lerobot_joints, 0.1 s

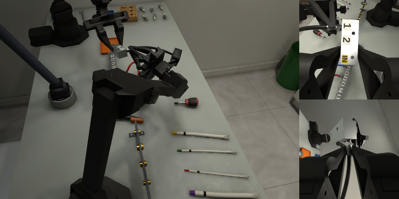R joints 35 24 108 105 101 -46, 281 -77 240, -52 79 31, 9 -31 95, 10. L joints 68 8 90 15 39 160, 235 -38 232, 11 -69 -71, -98 -18 2, 30. Camera 151 -651 672, 20 62 -76, 95 -32 0
{"right_j1.pos": 35.3, "right_j2.pos": 24.2, "right_j3.pos": 107.6, "right_j4.pos": 105.0, "right_j5.pos": 100.6, "right_j6.pos": -46.2, "right_grip.pos": 15, "left_j1.pos": 67.5, "left_j2.pos": 7.7, "left_j3.pos": 89.9, "left_j4.pos": 14.6, "left_j5.pos": 39.4, "left_j6.pos": 160.5, "left_grip.pos": 45}

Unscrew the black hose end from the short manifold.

{"right_j1.pos": 37.0, "right_j2.pos": 28.6, "right_j3.pos": 107.2, "right_j4.pos": 111.3, "right_j5.pos": 107.3, "right_j6.pos": -52.1, "right_grip.pos": 9, "left_j1.pos": 67.5, "left_j2.pos": 7.7, "left_j3.pos": 89.9, "left_j4.pos": 14.7, "left_j5.pos": 39.4, "left_j6.pos": 160.7, "left_grip.pos": 39}
